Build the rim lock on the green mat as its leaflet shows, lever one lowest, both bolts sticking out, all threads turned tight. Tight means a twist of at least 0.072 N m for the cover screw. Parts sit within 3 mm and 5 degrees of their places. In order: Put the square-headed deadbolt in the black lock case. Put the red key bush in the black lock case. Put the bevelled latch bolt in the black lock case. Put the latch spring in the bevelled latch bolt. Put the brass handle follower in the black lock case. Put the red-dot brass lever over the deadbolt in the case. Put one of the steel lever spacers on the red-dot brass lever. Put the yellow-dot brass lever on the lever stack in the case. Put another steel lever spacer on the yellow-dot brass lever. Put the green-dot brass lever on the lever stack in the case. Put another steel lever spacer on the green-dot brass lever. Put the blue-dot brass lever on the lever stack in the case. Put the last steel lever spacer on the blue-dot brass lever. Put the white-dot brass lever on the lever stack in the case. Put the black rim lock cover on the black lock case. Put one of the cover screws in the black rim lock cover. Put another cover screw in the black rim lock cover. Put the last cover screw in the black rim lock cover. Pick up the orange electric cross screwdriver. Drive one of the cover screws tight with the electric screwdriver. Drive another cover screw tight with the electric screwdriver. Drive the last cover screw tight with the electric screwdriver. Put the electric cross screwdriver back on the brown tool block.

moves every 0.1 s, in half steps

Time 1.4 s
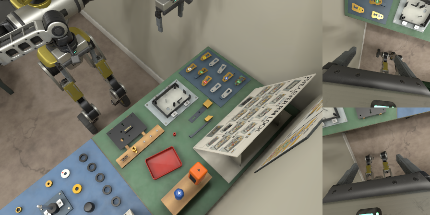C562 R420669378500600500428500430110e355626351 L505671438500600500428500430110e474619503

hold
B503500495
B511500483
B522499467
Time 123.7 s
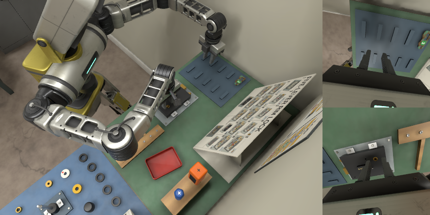C562 R498715360501600500426501433031e467651299 L549712421499600501562502421032e499662471

R442506387500502502492
R444510389
R456518410e440502427
R474530447
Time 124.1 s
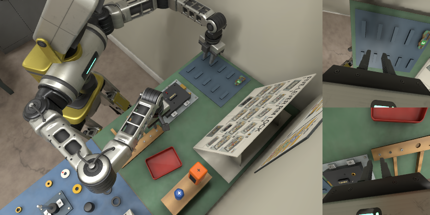C562 R488718339501600500425501434023e454651278 L548712421499600502562502421032e499662471

R488528479
R495516493
R498504498500500500497
R500500500500500500497
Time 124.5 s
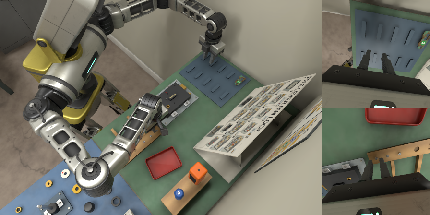C562 R487721338500600500425500433020e452653276 L549712421499600501562502421032e499662471

hold
hold
hold
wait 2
R500512500
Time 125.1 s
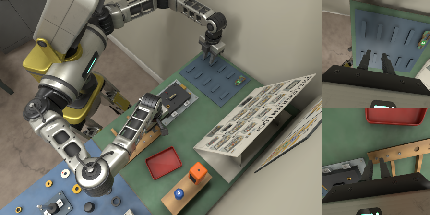C562 R487721338500600500425500433020e452653276 L549712421499600501562502421032e499662471

R498524500
R498528500
R500526500
R500516500
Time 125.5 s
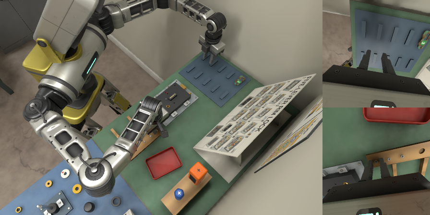C562 R487726338500600500425500433020e453655276 L549712421499600501562502421032e499662471

hold
hold
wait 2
R500500500500500500487
hold
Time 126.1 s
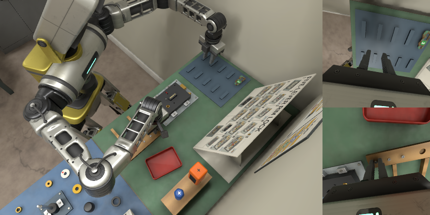C562 R487727338500600500425500433008e453656276 L549712421499600501562502421032e499662471

hold
hold
hold
R500500500500500500497
R500500500500500500504
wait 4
R500484500
R502466502
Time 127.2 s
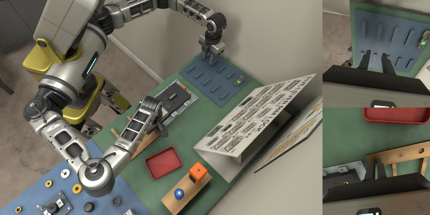C562 R487724338500600500425500433008e453655276 L549712421499600501562502421032e499662471

R509442513
R519432528
R540448559
R555474585e563484584
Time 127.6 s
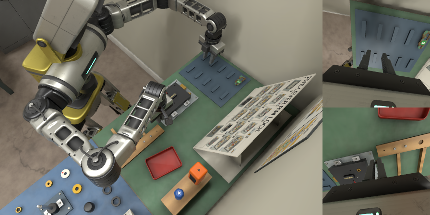C562 R492713347500600500425500433008e457650282 L549712421499600502562502421032e499662471

R563488598e565492598
R562494596e555502597 L500500500
R551508580e541510583
R541522561
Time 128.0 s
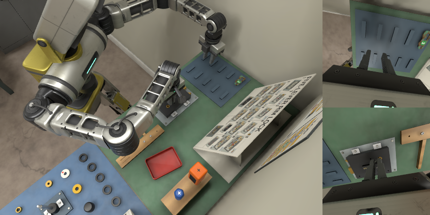C562 R504713366499600500425499433008e468649302 L549712421499600502562502421032e499662471

R524530535
R509530511
R500520500
hold
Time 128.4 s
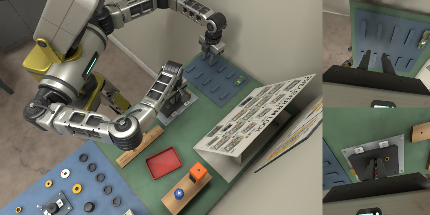C562 R506718369500600500425500433008e471653307 L549712421499600502562502421032e499662471

hold
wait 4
R502500498
R502502498
R502506500
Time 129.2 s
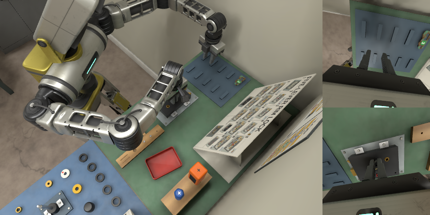C562 R506718369500600500425500433008e471653307 L549712421499600501562502421032e499662471

R500508500
R500508500
R500508500
R500508500
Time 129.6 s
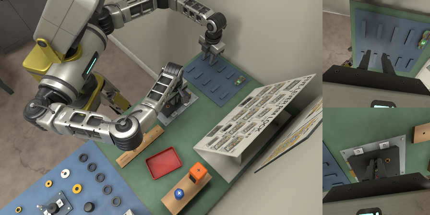C562 R506720369500600500425500433008e471654307 L549712421499600501562502421032e499662471

R500508500
R500506500
hold
hold
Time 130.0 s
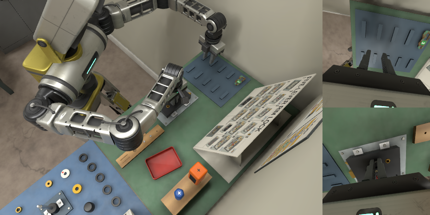C562 R506721369500600500425500433008e471654307 L549712421499600501562502421032e499662471

R500500498500500500510
R500500498500500500506
hold
hold
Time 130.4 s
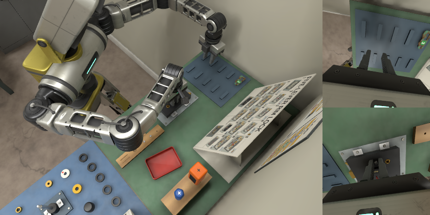C562 R506721369500600500425500433014e471654307 L549712421499600501562502421032e499662471

R500496502
R500484500
R496472496
R479470471
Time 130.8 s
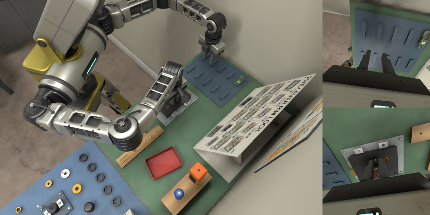C562 R505717368500600500426500433014e470653306 L549712421499600501562502421032e499662471

R460476443500500500503
R444488423
R435498414
R434504410
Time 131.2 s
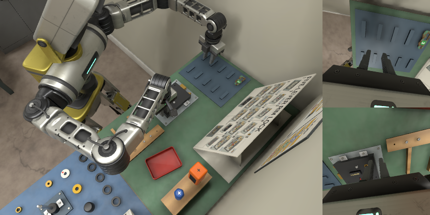C562 R494715351501600501426501433017e462650289 L549712421499600501562502421032e499662471

R434506408500500502503
R435510414e430498424
R444516423
R463524450
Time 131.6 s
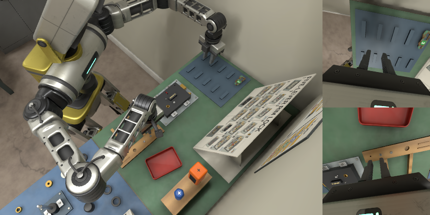C562 R481717333500600501425501433020e448650272 L549712421499600501562502421032e499662471

R482528478
R495520493498500500500
hold
hold
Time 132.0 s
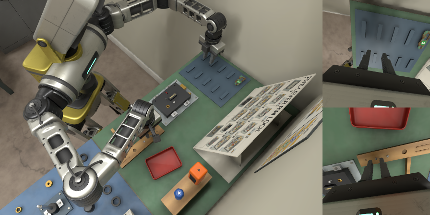C562 R480720332500600500426500433020e445652270 L549712421499600501562502421032e499662471

hold
hold
hold
R500512500
R500524500
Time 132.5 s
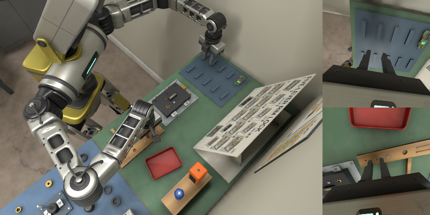C562 R480722332500600500426500433020e445653270 L549712421499600501562502421032e499662471

R500528500
R500526500
R498516500
hold
